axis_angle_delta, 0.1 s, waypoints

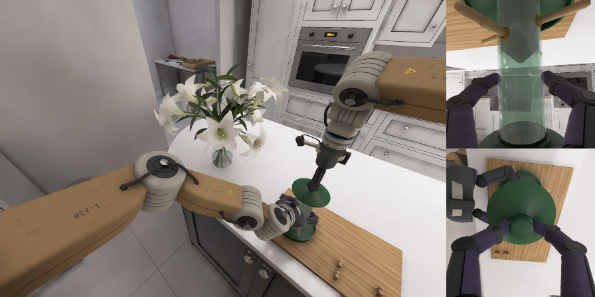R 473 -188 241, 0 0 -100, 88 -47 0, 24, tips 0 -19 145, 0 21 146. L 470 -187 124, 63 -57 -53, 67 74 0, 52, tips 0 35 146, 0 -34 146. Base. Camera 102 15 623, 78 15 -61, 19 -98 0

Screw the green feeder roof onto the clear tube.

right position: 0.0 0.0 -0.1; rotation: -0.10 -0.23 -0.97 0.6; gripper: 1.0; thumb: 0.0 2.6 -1.2; index: 0.0 -3.9 -2.2
left position: -0.1 0.1 0.0; rotation: 0.99 -0.02 0.17 0.5; gripper: 3.8; thumb: 0.0 -2.6 -0.7; index: 0.0 3.7 -1.3
base: 0.0 0.0 0.0
